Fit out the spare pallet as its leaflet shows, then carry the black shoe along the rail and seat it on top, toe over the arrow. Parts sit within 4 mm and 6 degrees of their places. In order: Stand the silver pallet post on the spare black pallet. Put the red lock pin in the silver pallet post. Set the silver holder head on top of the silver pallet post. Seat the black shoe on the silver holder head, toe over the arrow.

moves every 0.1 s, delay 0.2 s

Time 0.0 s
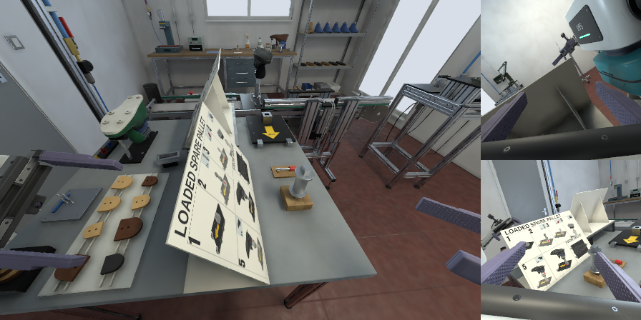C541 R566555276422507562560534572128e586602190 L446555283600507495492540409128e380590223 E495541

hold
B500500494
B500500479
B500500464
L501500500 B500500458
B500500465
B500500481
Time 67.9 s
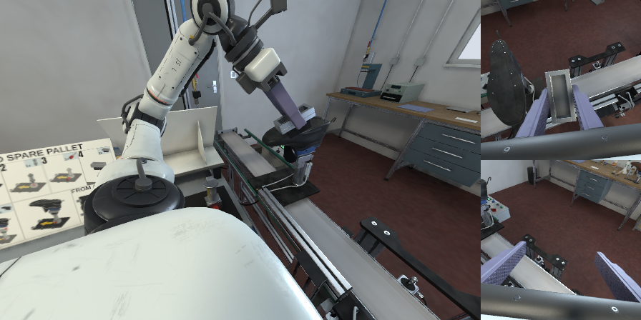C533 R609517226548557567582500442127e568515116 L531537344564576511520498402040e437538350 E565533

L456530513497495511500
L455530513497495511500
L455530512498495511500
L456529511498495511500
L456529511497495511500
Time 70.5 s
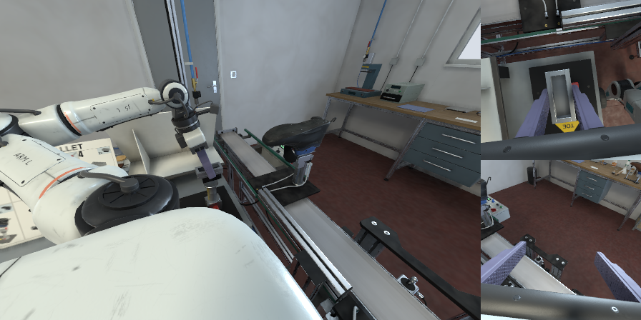C533 R609516226548557567582499442127e568515116 L474586360522597510541500409040e398533310 E565533

L500505500
L500505500
L500505499
L500504499
L500504500
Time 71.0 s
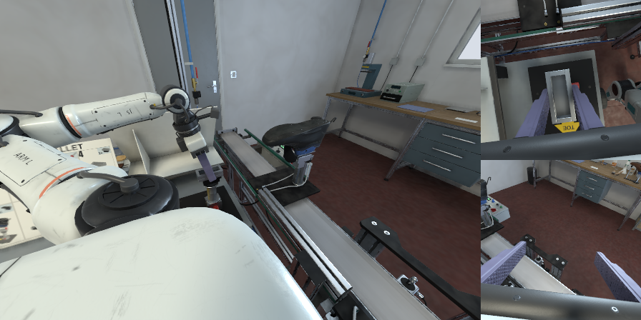C533 R609516226548557567582499442127e568515116 L474590360522597510541500409040e398533310 E565533

L500504500
L500503500
hold
hold
L500500500
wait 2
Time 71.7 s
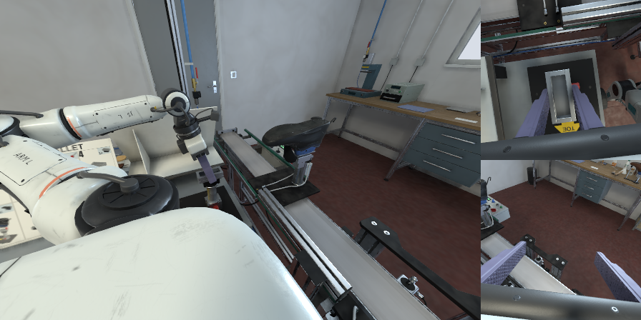C533 R609517226548557567582499442127e568515116 L474591360522597510541500409040e398533310 E565533

hold
L500499500
hold
hold
hold
L500500500500500500522
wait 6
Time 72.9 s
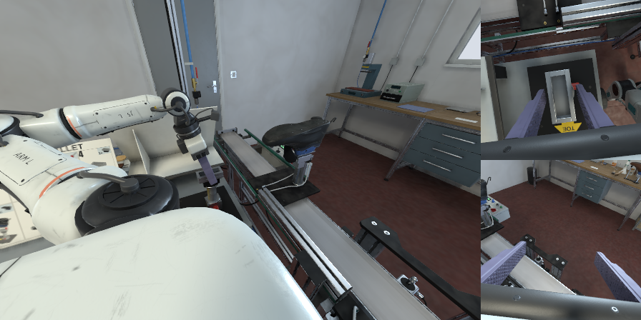C533 R609516226548557567582499442127e568515116 L474591360522597510541500409062e398533310 E565533

hold
L498492499
L495482497
L493471496
L495464498500500500508
L508463503
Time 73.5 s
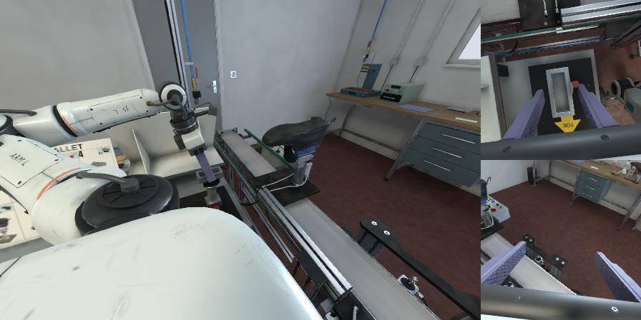C533 R609516226548557567582499442127e568515116 L472583359522597510541500409062e397532309 E565533

L523465509500500499519e515491529
L535471514e523492540
L542475517501500499511e530495546
L546477519501500499500e535498547
L546478519501500498510e539500544
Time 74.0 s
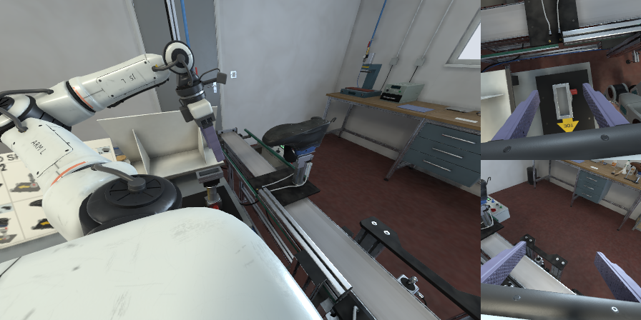C533 R609516226548557567582499442127e568515116 L485565364523597511541500409092e407527325 E565533

L542479517e538498536
L539480515501500499500e539503533
L533485513501500499510e539511530
L524491511e529509520
L518493509501500498500e517498509
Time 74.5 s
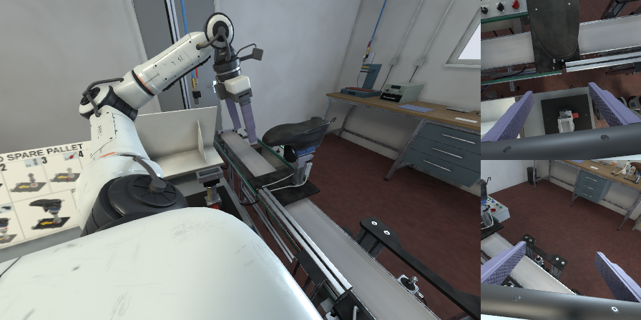C533 R609516226548557567582499442127e568515116 L507554372525596512541500409112e429529345 E565533

L516493507
L517492506
L519492507500500499508e506465492
L529490512e516456491
L541488518501500498506e531455493
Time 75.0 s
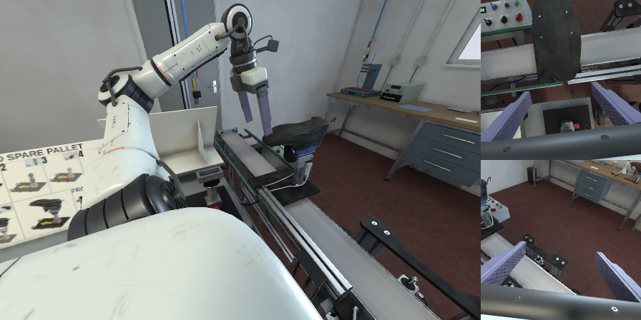C533 R609516226548557567582499442127e568515116 L516550377526596512541500409120e435518345 E565533

L549491520
L551495521501500497500
L550503521
L548510521502500497500
L547514520502500497500
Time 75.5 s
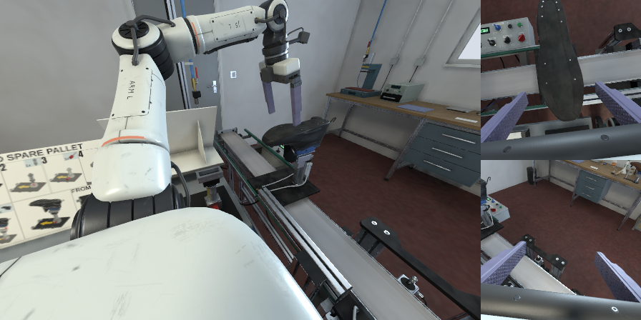C533 R609516226548557567582499442127e568515116 L539546386528595512541500409126e453501343 E565533

L544516519
L534514516501500498500
L523509512
L511504507
hold
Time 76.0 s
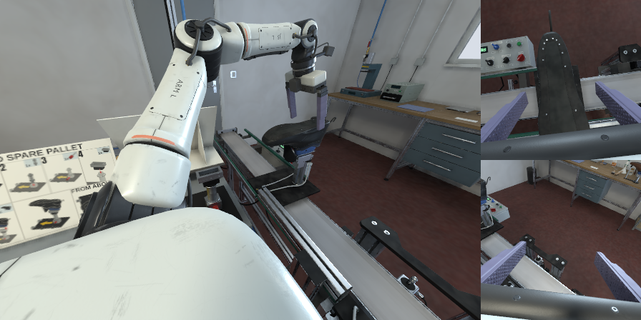C533 R609516226548557567582499442127e567515116 L562554395530595513541500409126e479500344 E565533

L500499501501500499500
hold
L499501500
L499508502
L499517504
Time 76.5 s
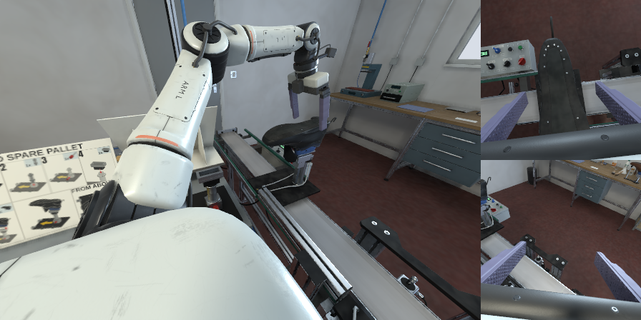C533 R609516226548557567582499442127e568515116 L564555396531594514541500409126e482501344 E565533

L499523504
L500524503500500499500
L501521502
L501518501
L502515501
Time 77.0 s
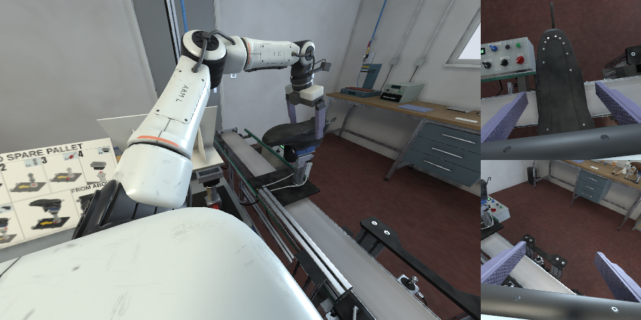C533 R609516226548557567582500442127e568515116 L564566397532594514541500409126e480504346 E565533

L501513501
L501508501
hold
hold
hold
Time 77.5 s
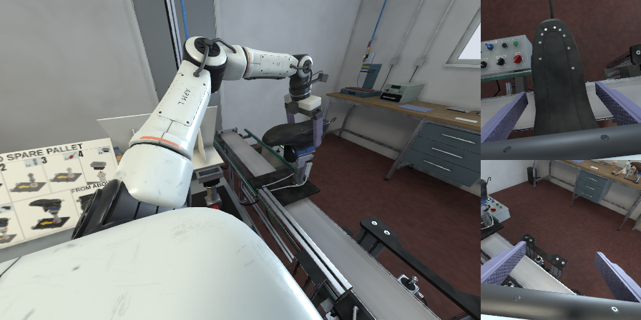C533 R609516226548557567582499442127e568515116 L564571398532594514541500409126e480506347 E565533

hold
L500500500500500500460
L500500500500500500460
L500500500500500500460
hold
L500500500500500500460
L500500500500500500460
L500500500500500500460
L500500500500500500460
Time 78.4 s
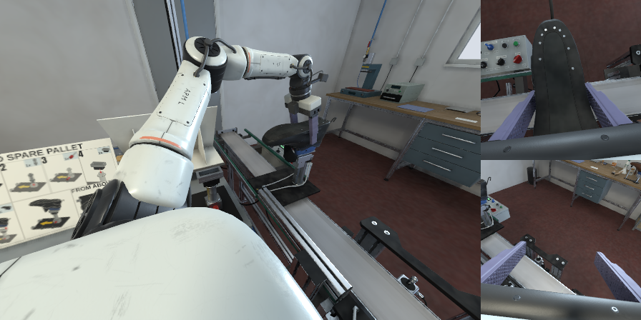C533 R609516226548557567582499442127e568515116 L565571398532594514541500409086e480506347 E565533

L499500501501500500460
L499500501500500500490
L499500501500500500490
L499500500500500500490
hold
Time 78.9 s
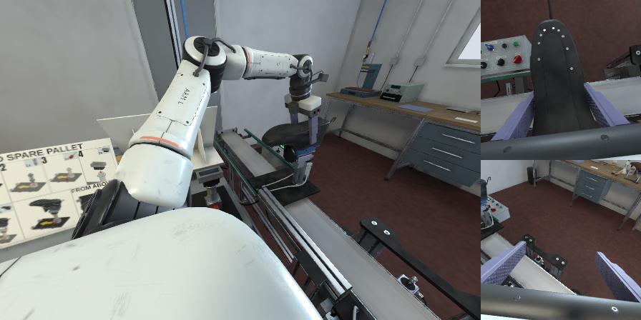C533 R609516226548557567582500442127e568515116 L565571398532594514541500409081e480506347 E565533

hold
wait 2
L500495501
L500489500
L500483500501500500500
L502475500
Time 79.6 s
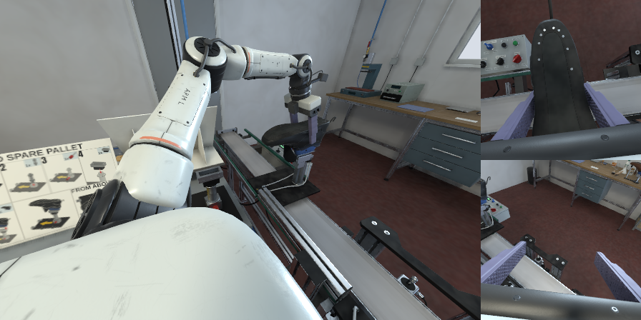C533 R609516226548557567582499442127e567515116 L564571397531594513541499409082e480506347 E565533

L502465500
L501459499
L493453494e494489495
L483456490e483489496
L469470486e465490498
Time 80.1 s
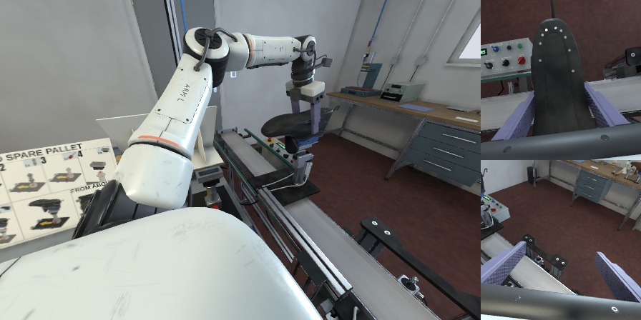C533 R609516226548557567582499442127e567515116 L563557397531594514541500409081e480502344 E565533

L458486482e449497500
L453493479e444504500
L452493478
L453493477
L454493478
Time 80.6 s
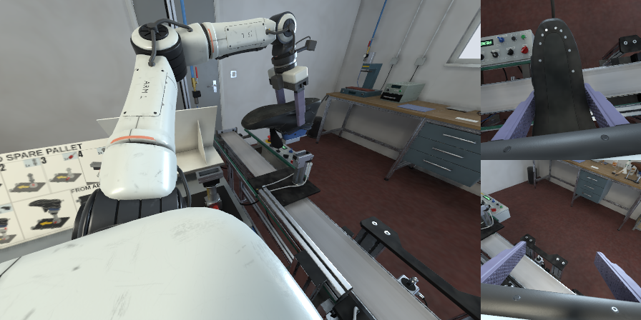C533 R609516226548557567582499442127e568515116 L544551389532594515541501409081e460501344 E565533

L456494480
L458494481e469543505
L466494484e481543507
L475494488e489531504
L480495490e494524503
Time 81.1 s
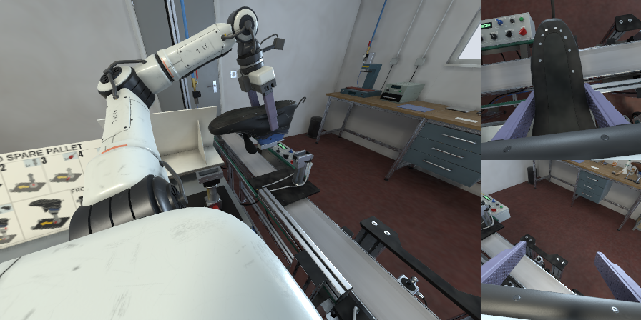C533 R609516226548557567582500442127e568515116 L519550379532593515541500409081e435523347 E565533

L482495491e495517501
L482494491e487505494
L477494489501500500500e472490482
L464494485e458480468
L453494480
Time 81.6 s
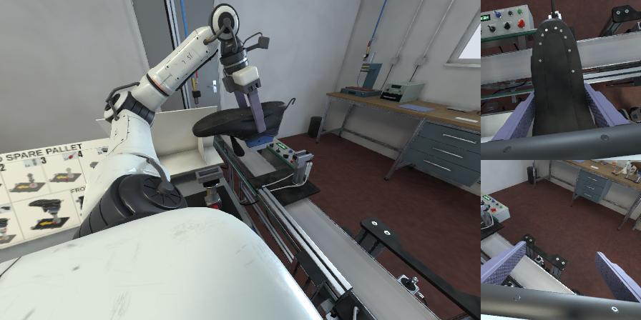C533 R609516226548557567582500442127e567515116 L509550374532593515541500409081e428529344 E565533

L450494478
L452494478
L453494479
L456496479500500502500
L465502481503501504500
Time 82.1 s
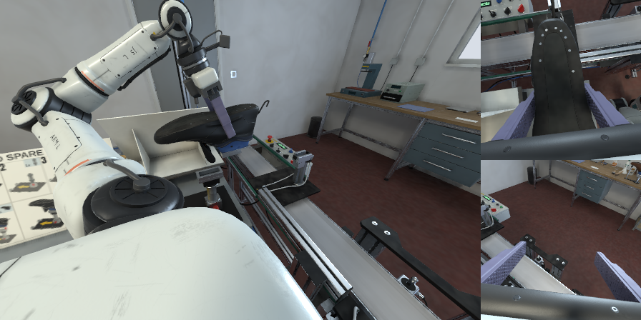C533 R609516226548557567582500442127e568515116 L483550364533593515541500409081e406527322 E565533

L477507484506501507500
L491510489508502509500
L500511492508503509500
L503509495506502507500
L502505496504501505500
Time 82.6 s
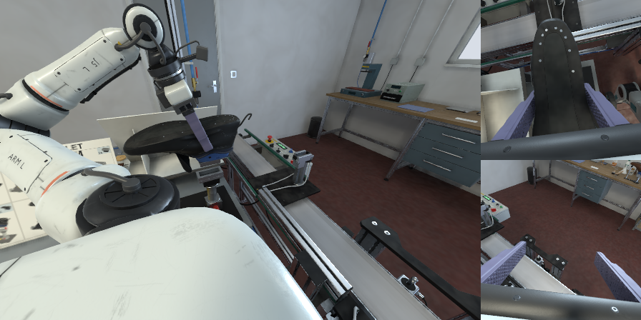C533 R609516226548557567582499442127e568515116 L473557357522594525537516408081e399530312 E565533

L501500497502501503500
L500496498
hold
hold
hold
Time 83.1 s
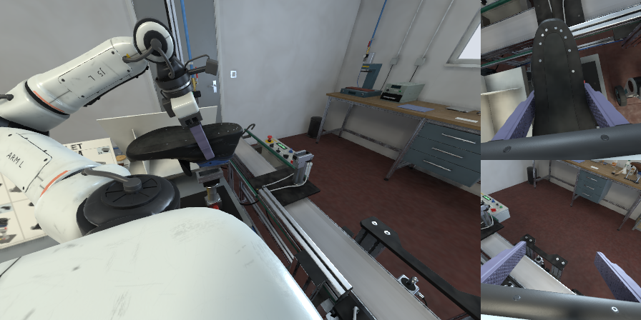C533 R609516226548557567582499442127e568515116 L474559356518594528535520409081e399529312 E565533

L500495498501500501500
hold
hold
L499495498
L499497498500498502500
L499499498499496505500
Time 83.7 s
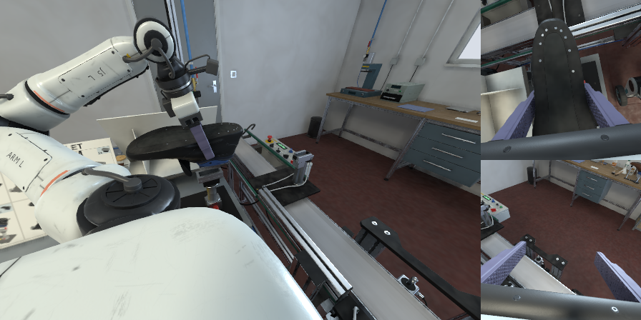C533 R609516226548557567582499442127e568515116 L474559356518594528535521409081e399529312 E565533

L499501499499496506500
L499501499
L500500498
L501498498
L503497498
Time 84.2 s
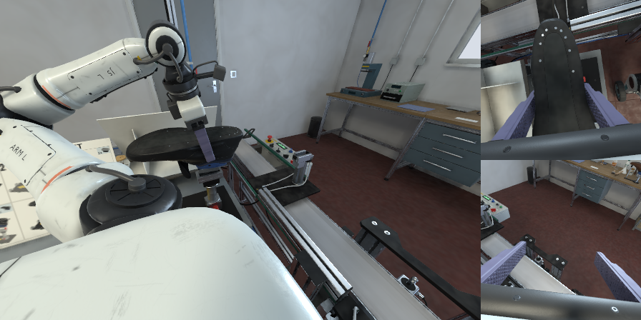C533 R609516226548557567582499442127e568515116 L474562356511595528538522410081e401526313 E565533

L504497497
L504496497500500500500
L501496496501500498500
L499497496501500496500
L497497496501499496500
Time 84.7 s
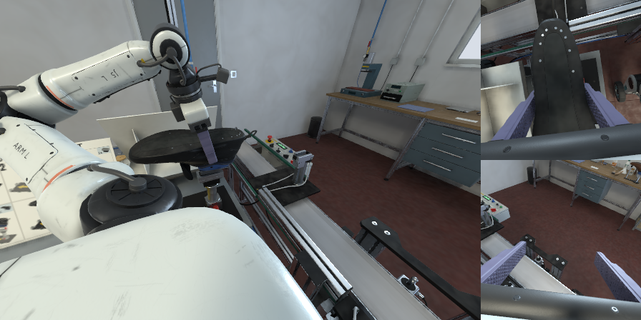C533 R609516226548557567582499442127e568515116 L475563355512595528539522410081e401526314 E565533

L497496496500499496500
L497496497499498497500
L497496499498498497500
L497496501497499498500
L497496502496500498500
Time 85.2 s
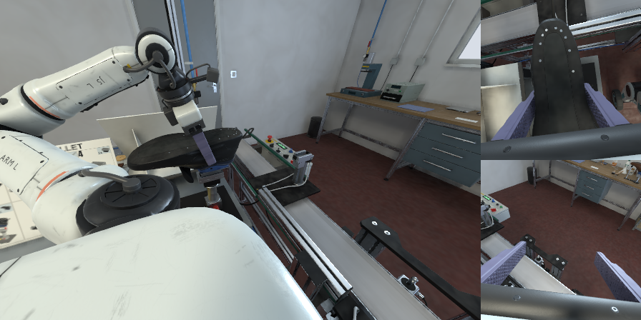C533 R609516226548557567582499442127e568515116 L474563354518594528543518411081e398529309 E565533

L497497501496500498500
L497497501497500498500
L497497502497500499500
L498497502496500499500
L498498502496500499500
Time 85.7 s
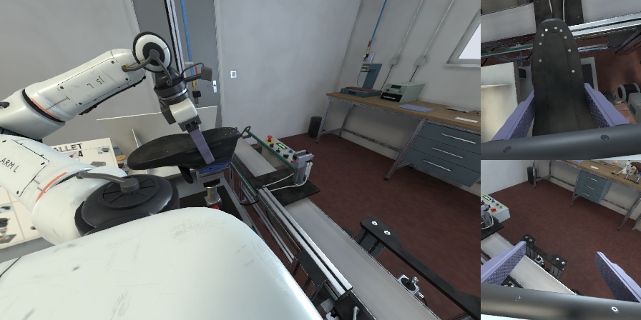C533 R609516226548557567582499442127e568515116 L473564356523595521543510410081e398531309 E565533

L498498502497500499500
L498498501497500499500
L498498501497499499500
L498499502498499499500
L498499502499500500500
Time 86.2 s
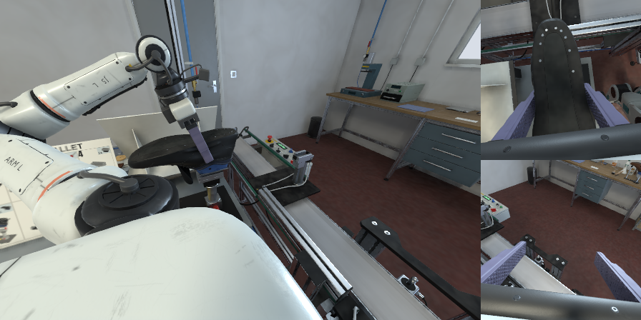C533 R609516226548557567582499442127e568515116 L472566358525596514544502410081e398532310 E565533

L499501501
hold
hold
L499496500500500500500
hold
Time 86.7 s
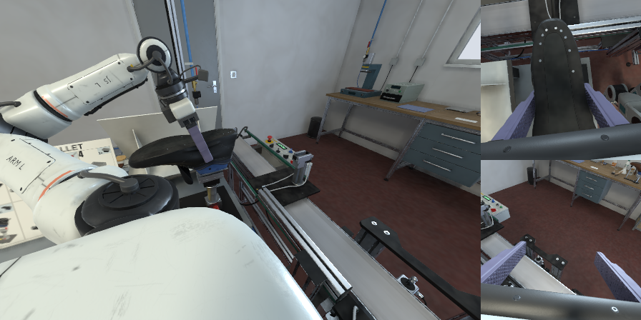C533 R609516226548557567582500442127e568515116 L471566359526596513544500410081e398532310 E565533

hold
hold
hold
L499495499
hold
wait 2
